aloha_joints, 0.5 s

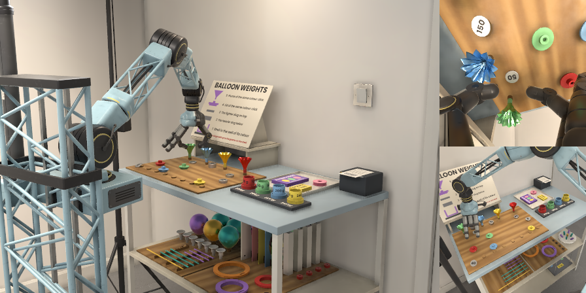R joints 1 50 27 73 -22 60 -112, 854 219 83, 3 4 -100, -78 63 0, 45, tips 0 -35 158, 30 119 162, 0 33 160, -30 125 157. Torso joints 451. Camera -1036 -1296 584, 79 57 -20, 58 -81 -1
[0.012, 0.875, 0.480, 1.283, -0.391, 1.040, -1.961, 0.30, 0.000, -0.035, 0.158, 0.030, 0.119, 0.162, 0.000, 0.033, 0.160, -0.030, 0.125, 0.157, 0.451]

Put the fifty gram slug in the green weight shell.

[-0.008, 0.918, 0.468, 1.277, -0.408, 0.994, -1.944, 0.30, 0.000, -0.036, 0.158, 0.030, 0.124, 0.156, 0.000, 0.033, 0.160, -0.030, 0.124, 0.157, 0.451]
